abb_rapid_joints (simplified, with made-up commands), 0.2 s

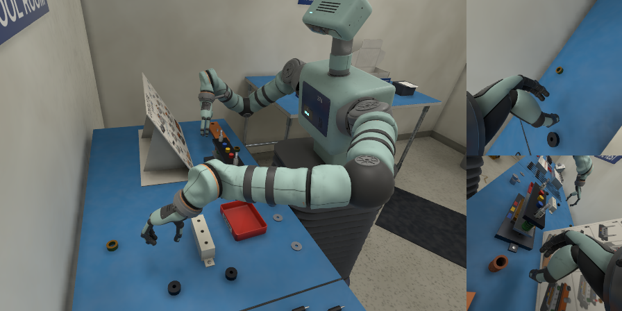R joints 34 37 -3 117 113 -121 14, 447 -193 100, 1 0 -100, 32 95 0, 38, tips 13 14 104, 18 65 106, 3 64 106. L joints 80 74 -76 88 86 -52 50, 627 325 97, 0 -1 -100, -99 11 0, 38, tips 12 -14 105, 20 -64 105, 6 -65 105. Torso joints 203. Base. Camera 619 789 619, -24 -81 -53, -97 24 7
T_ROB_R: MoveAbsJ [33.7,37.4,-2.5,117.3,113.3,-121.2,13.9], v10, fine, tool0;
T_ROB_R: g_MoveTo 38.0;
T_ROB_R: Set_thumb [12.5,14.0,104.3];
T_ROB_R: Set_index [18.1,64.7,105.5];
T_ROB_R: Set_middle [3.1,64.5,105.5];
T_ROB_L: MoveAbsJ [79.7,73.8,-76.4,88.2,86.2,-52.4,50.2], v10, fine, tool0;
T_ROB_L: g_MoveTo 37.8;
T_ROB_L: Set_thumb [12.4,-14.3,104.6];
T_ROB_L: Set_index [19.8,-64.4,105.2];
T_ROB_L: Set_middle [5.5,-65.0,105.2];
Set_torso [203.1];
Set_base [0.0,0.0,0.0];

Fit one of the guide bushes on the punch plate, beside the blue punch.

T_ROB_R: MoveAbsJ [33.7,37.4,-2.6,117.4,113.3,-121.1,14.0], v300, fine, tool0;
T_ROB_R: g_MoveTo 38.2;
T_ROB_R: Set_thumb [12.7,13.7,105.1];
T_ROB_R: Set_index [18.1,64.8,105.5];
T_ROB_R: Set_middle [3.2,64.5,105.5];
T_ROB_L: MoveAbsJ [79.7,73.9,-76.4,88.3,86.2,-52.4,50.3], v400, fine, tool0;
T_ROB_L: g_MoveTo 37.9;
T_ROB_L: Set_thumb [12.5,-14.1,104.6];
T_ROB_L: Set_index [20.5,-65.1,105.3];
T_ROB_L: Set_middle [5.5,-65.1,105.2];
Set_base [-2.0,2.0,-5.4];
